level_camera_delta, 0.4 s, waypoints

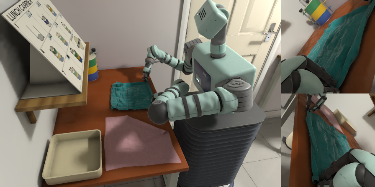R 45 736 1159, -7 99 -13, -48 -14 -86, 0, tips 12 32 105, 18 43 106, 4 38 105. L 97 736 884, -14 99 4, 93 14 -33, 0, tips 13 -31 105, 18 -44 106, 4 -42 106. Base. Camera 753, 1 59 80, 100 -1 0

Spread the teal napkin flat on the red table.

R500501501500500500545t500479499i500526499m499529500 L500500500500500500542t499520499i499476500m499476499 B500500500
